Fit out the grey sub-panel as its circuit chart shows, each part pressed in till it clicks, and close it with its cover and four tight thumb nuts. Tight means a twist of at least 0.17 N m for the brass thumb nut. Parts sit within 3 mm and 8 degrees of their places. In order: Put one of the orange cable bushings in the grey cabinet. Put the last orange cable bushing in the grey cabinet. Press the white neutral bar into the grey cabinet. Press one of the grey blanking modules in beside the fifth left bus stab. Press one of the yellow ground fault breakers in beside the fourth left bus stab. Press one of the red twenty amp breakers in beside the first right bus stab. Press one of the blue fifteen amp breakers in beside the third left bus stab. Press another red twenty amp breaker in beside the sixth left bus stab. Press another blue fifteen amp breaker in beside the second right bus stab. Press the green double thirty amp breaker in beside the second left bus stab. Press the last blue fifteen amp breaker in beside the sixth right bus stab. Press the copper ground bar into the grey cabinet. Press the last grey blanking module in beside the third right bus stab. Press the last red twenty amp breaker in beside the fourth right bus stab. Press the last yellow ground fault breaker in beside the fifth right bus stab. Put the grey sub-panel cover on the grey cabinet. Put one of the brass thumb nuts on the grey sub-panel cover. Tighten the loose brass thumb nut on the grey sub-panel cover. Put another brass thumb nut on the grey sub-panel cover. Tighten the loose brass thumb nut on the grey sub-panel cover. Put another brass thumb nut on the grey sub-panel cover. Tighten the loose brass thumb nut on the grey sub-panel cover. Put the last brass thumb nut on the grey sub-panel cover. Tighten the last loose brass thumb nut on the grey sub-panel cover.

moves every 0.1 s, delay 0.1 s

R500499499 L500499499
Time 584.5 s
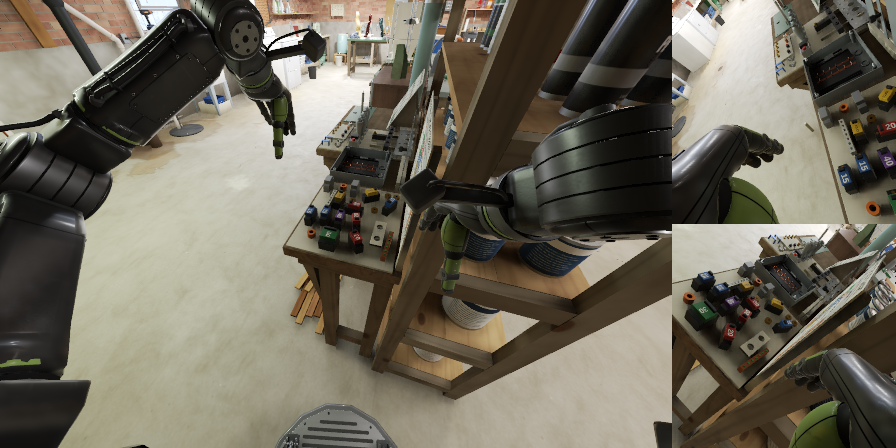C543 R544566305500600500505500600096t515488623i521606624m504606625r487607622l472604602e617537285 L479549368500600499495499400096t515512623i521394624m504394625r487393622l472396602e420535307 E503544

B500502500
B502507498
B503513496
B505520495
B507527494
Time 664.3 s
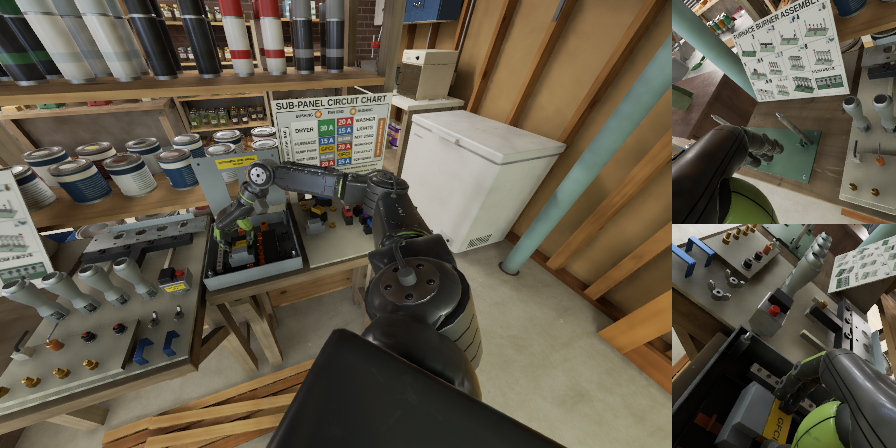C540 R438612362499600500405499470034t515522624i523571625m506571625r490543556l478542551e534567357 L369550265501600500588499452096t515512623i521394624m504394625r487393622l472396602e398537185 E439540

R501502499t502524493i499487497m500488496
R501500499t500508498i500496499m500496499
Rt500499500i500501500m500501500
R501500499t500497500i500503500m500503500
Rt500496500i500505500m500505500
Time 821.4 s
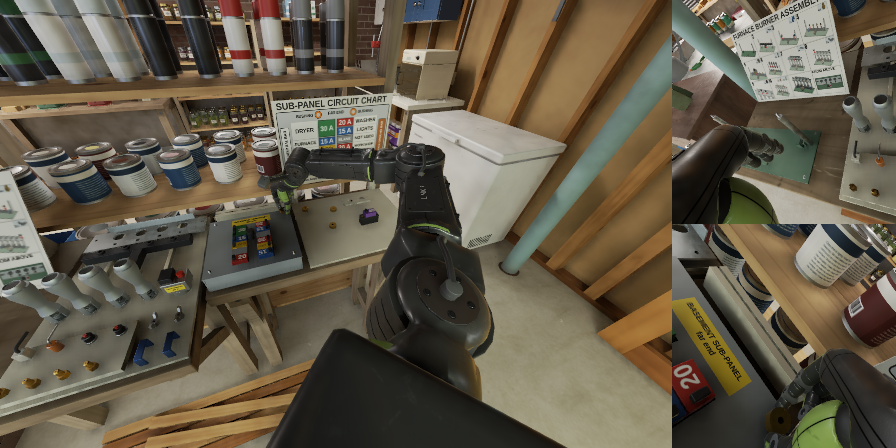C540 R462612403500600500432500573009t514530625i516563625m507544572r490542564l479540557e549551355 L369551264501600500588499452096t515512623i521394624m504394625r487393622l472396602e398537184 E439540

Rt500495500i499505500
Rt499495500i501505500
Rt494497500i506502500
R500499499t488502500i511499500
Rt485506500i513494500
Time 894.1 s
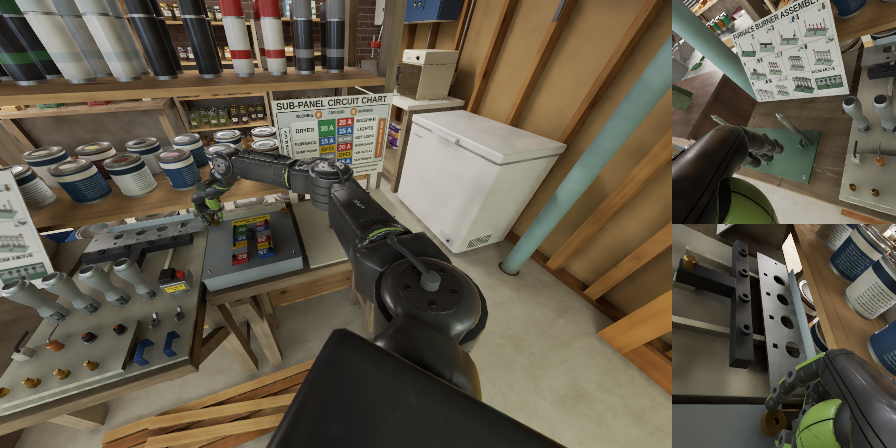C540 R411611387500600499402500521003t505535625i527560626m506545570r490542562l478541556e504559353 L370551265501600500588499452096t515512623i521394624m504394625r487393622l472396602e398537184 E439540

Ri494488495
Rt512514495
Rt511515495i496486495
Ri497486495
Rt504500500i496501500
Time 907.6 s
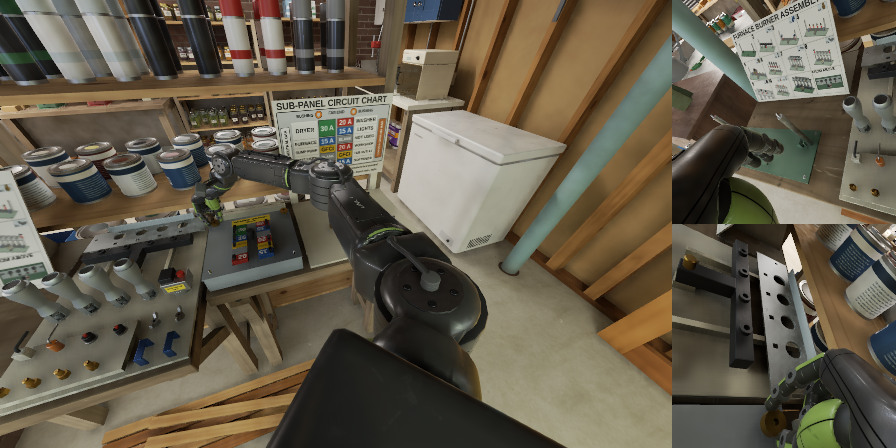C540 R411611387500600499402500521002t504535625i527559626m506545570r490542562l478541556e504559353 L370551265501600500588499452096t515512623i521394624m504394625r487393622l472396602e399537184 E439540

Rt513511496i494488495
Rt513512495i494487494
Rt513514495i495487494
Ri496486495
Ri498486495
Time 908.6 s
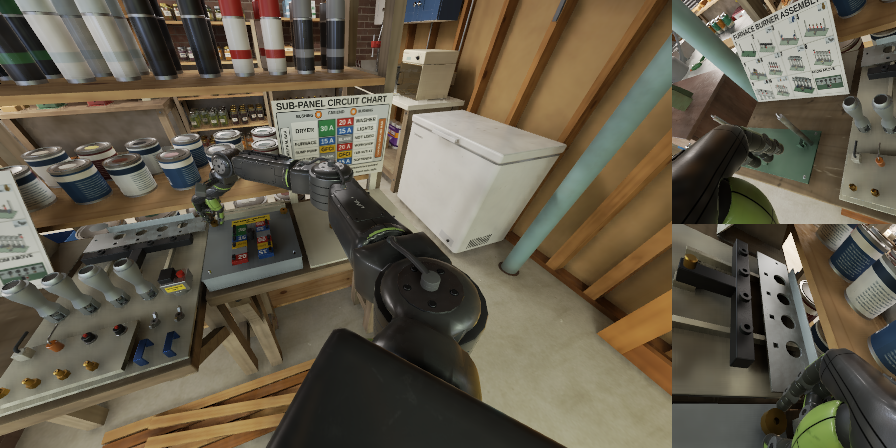C540 R411611387500600499402500520014t515527624i515567625m506545570r490542562l478541556e504559353 L370551264501600500588499452096t515512623i521394624m504394625r487393622l472396602e398537184 E439540

Rt487504500i512496500
Rt487507500i512493500
Rt493508500i506492500
Rt502511499i499490498
Rt510514498i494486496
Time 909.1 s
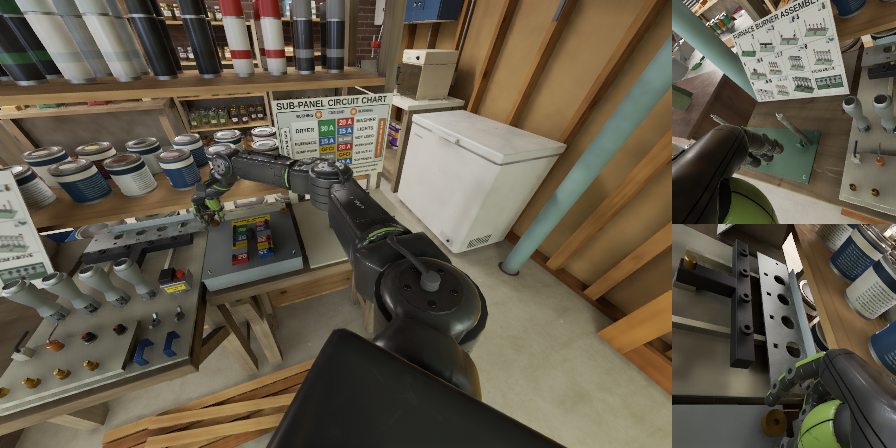C540 R411611387500600499402500521007t500532624i530562626m506545570r490542562l478541556e504559353 L370551265501600500588499452096t515512623i521394624m504394625r487393622l472396602e398537184 E439540

Rt511514497i493486495
Rt512509499i494490497
Rt513509498
Ri494489496
Rt513511497
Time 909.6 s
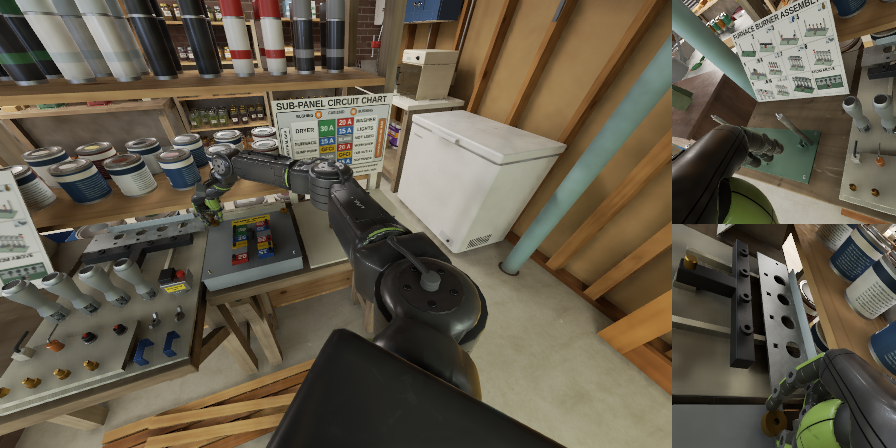C540 R411611387500600499402500521003t505534624i526560626m506545570r490542562l478541556e504559353 L370551265501600500588499452096t515512623i521394624m504394625r487393622l472396602e398537184 E439540

Rt512512496i494488495
Rt512514495
Rt512515494i496487494
Ri497486495
hold
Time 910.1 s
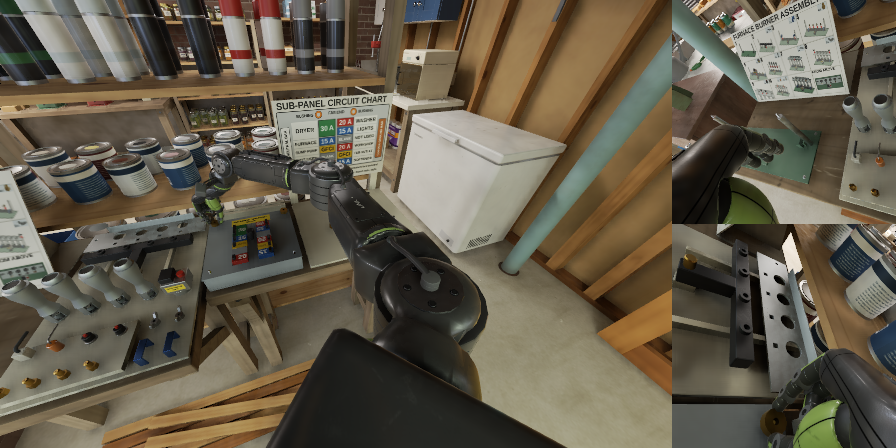C540 R411611387500600499402500521008t511530625i519563626m506545570r490542562l478541556e504559353 L370551265501600500588499452096t515512623i521394624m504394625r487393622l472396602e398537184 E439540

Rt502499500i498503500
Rt501496500i500506500
Rt499496500i501505500
Rt495499499i506503500
Rt488503499i511498500
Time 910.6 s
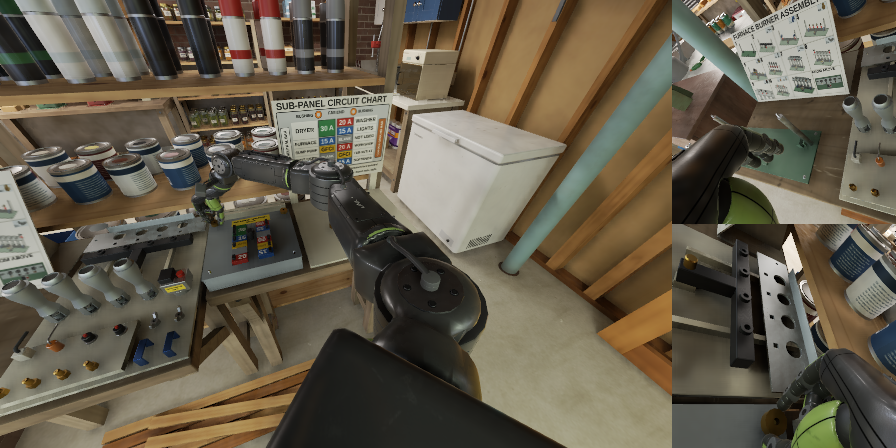C540 R411611386500600499402500520015t515526624i515568625m506545570r490542562l478541556e504559353 L370551264501600500588499452096t515512623i521394624m504394625r487393622l472396602e398537184 E439540

Rt486506500i513494500
Rt490507500i509493500
Rt499509500i502491499
Rt507513499i495488497
Rt511515498i493485496
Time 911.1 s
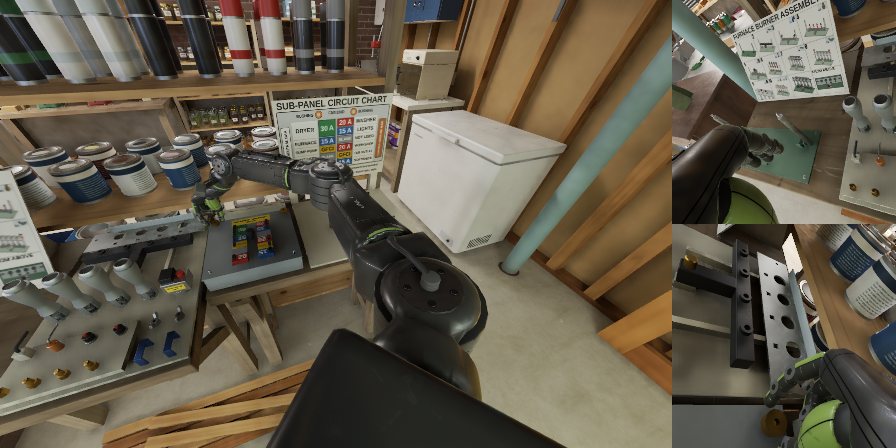C540 R411611387500600499402500521002t501535624i529559625m506545570r490542562l478541556e504559353 L370551265501600500588499452096t515512623i521394624m504394625r487393622l472396602e398537184 E439540

Rt513510499i494489497
hold
Rt513509497i494489495
Rt513510497
Rt513512496i494488495
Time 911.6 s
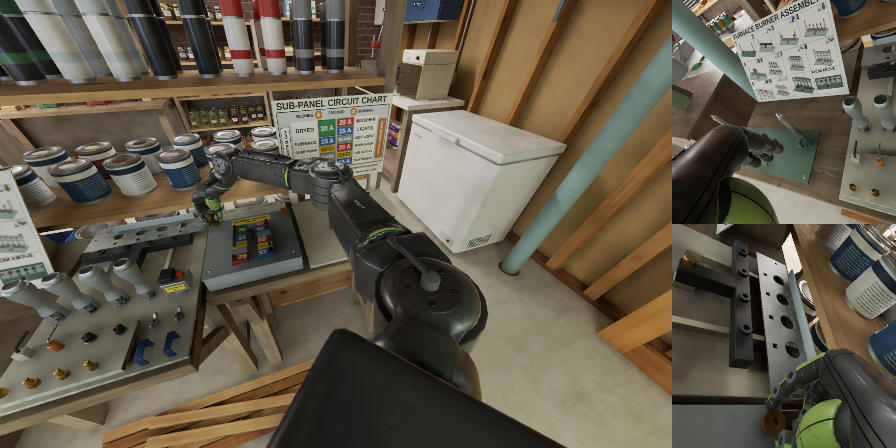C540 R411611387500600499402500521003t505534625i526560626m506545570r490542562l478541556e504559353 L370551265501600500588499452096t515512623i521394624m504394625r487393622l472396602e399537184 E439540

Ri494487495
Rt513514495
Ri497486495
hold
Rt504499500i497502500
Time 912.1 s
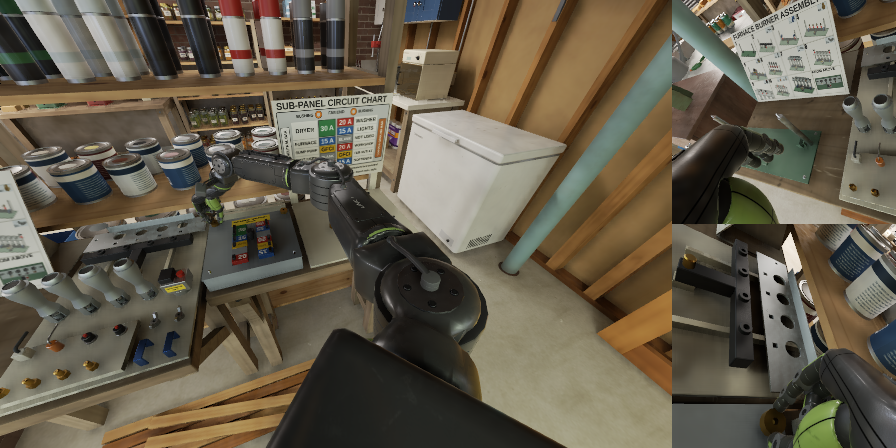C540 R411611387500600499402500521008t512530624i517563626m506545570r490542562l478541556e504559353 L370551264501600500588499452096t515512623i521394624m504394625r487393622l472396602e399537184 E439540

Rt503496500i498505500
Rt502496500i499505500
Rt498498500i504503500
Rt491501500i509500500
Rt486505500i513496500
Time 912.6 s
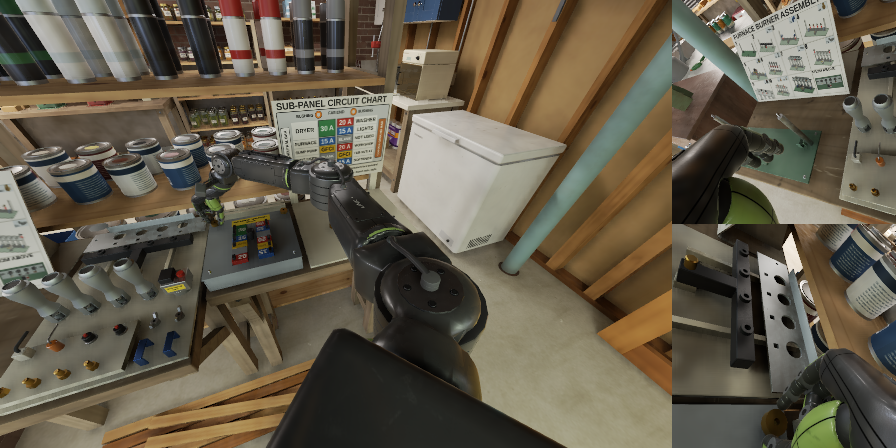C540 R411611387500600499402500520015t515526625i516568626m506545570r490542562l478541556e504559353 L370551264501600500588499452096t515512623i521394624m504394625r487393622l472396602e398537184 E439540

Rt487507499i511494499
Rt495508499i505492499
Rt504511499i497489498
Rt510514498i493486496
Rt513510499i494489497
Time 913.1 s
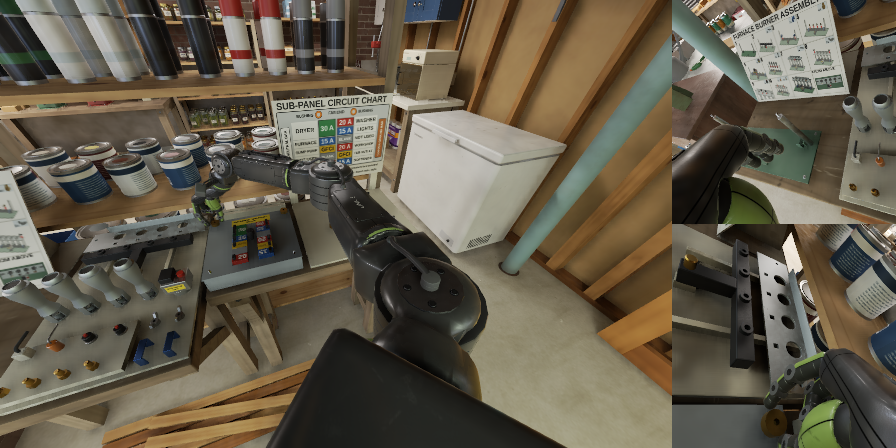C540 R411611387500600499402500521002t501535624i529559625m506545570r490542562l478541556e504559353 L370551265501600500588499452096t515512623i521394624m504394625r487393622l472396602e398537184 E439540

hold
Rt513509498i495489496
Rt512510497i494489495
Rt512511496
Rt512513496i494488495
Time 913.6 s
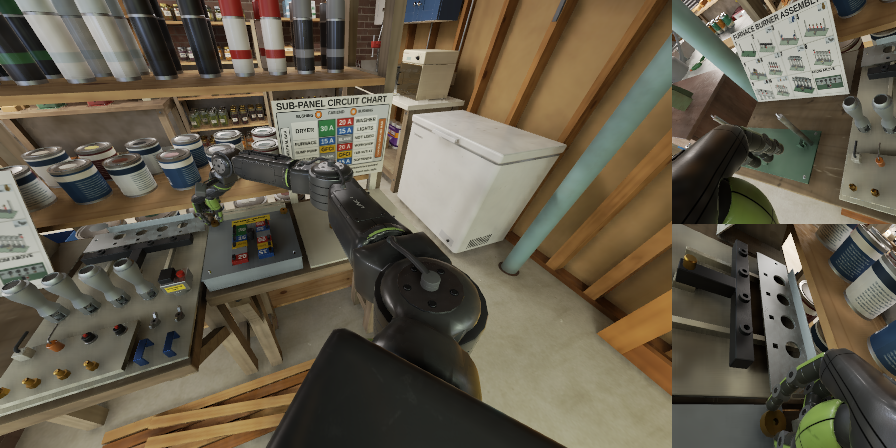C540 R411611387500600499402500520005t506533625i525561626m506545570r490542562l478541556e504559353 L370551265501600500588499452096t515512623i521394624m504394625r487393622l472396602e399537184 E439540

Rt512514495i495487495
Rt512515495i496486495
Ri497486495
Rt504500499i497501500
Rt502498499i498504500
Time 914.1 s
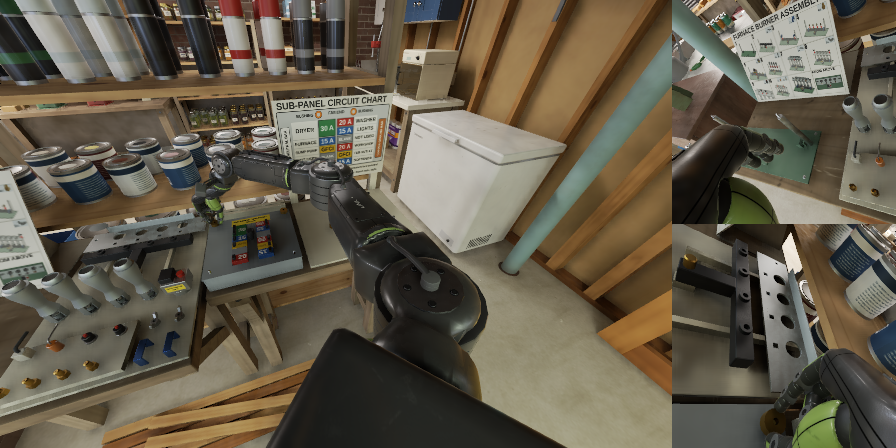C540 R411611387500600499402500521009t514530625i517563625m506545570r490542562l478541556e504559353 L370551265501600500588499452096t515512623i521394624m504394625r487393622l472396602e398537184 E439540

Rt501497499i500506500
Rt499498500i502504500
Rt493500500i507502500
Rt487503500i511497500
Rt486506500i513494500
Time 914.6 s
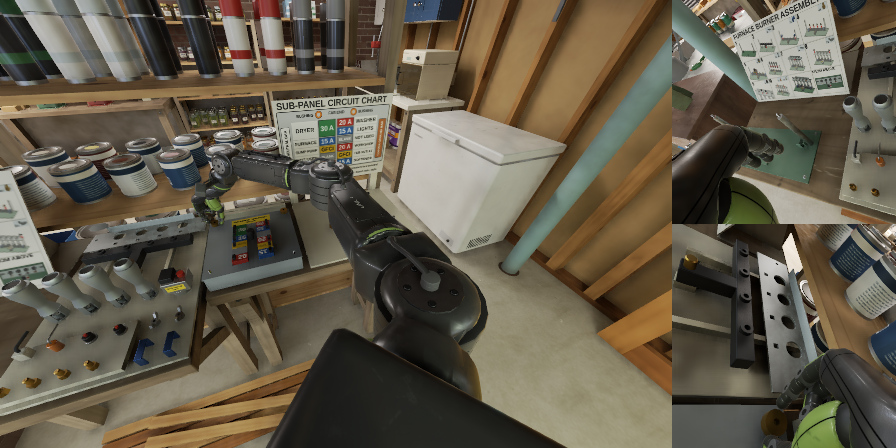C540 R411611387500600499402500521016t513526624i518568626m506545570r490542562l478541556e504559353 L370551265501600500588499452096t515512623i521394624m504394625r487393622l472396602e399537184 E439540

Rt491508500i508493500
Rt501510500i501491499
Rt509514499i494487497
Rt512514497i493485495
Rt513509498i494489496
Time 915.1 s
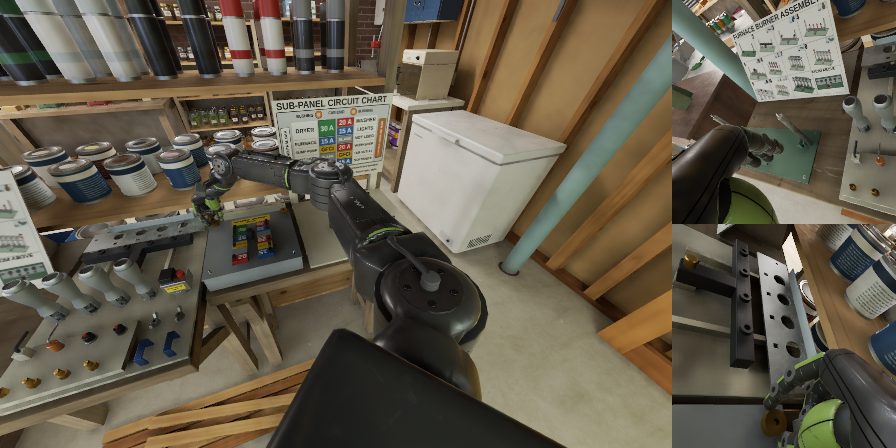C540 R411611387500600499402500521001t502536624i529559625m506545570r490542562l478541556e504559353 L370551265501600500588499452096t515512623i521394624m504394625r487393622l472396602e398537184 E439540

hold
Rt513509498i494489496
Rt513510497i494489495
Rt513511496i494488495
Rt513513496i495487495
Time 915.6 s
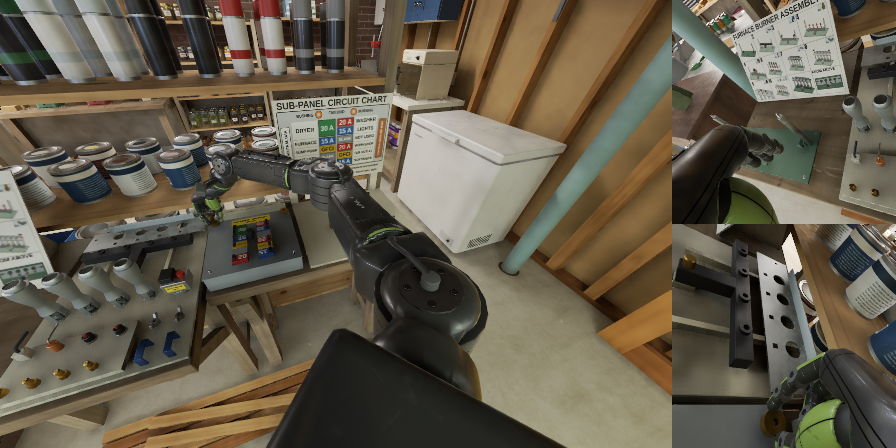C540 R411611387500600499402500521004t505534624i524561626m506545570r490542562l478541556e504559353 L370551264501600500588499452096t515512623i521394624m504394625r487393622l472396602e399537184 E439540

Rt512514495i495487495
Rt512515495i497486495
hold
Rt503499500i498502500
Rt502496500i499505500
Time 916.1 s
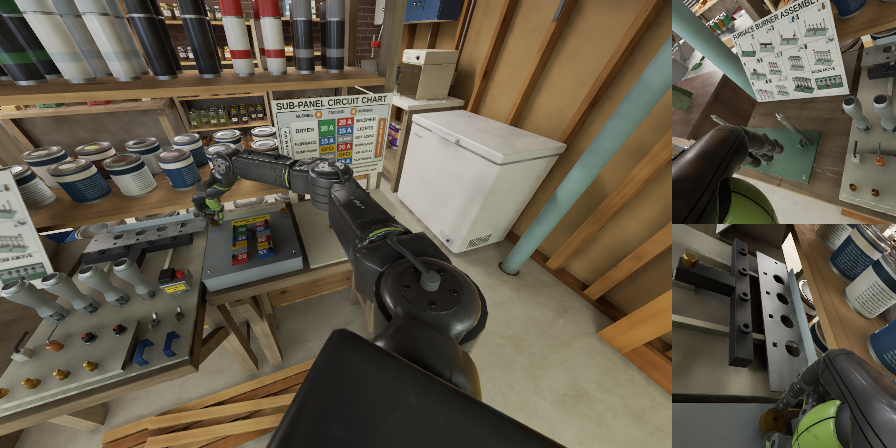C540 R411611387500600499402500521009t514530624i516563625m506545570r490542562l478541556e504559353 L370551264501600500588499452096t515512623i521394624m504394625r487393622l472396602e399537184 E439540

Rt501496500i500505500
Rt496498500i504503500
Rt490501499i510499500
Rt486505500i513495500
R501499499t488507500i511494500
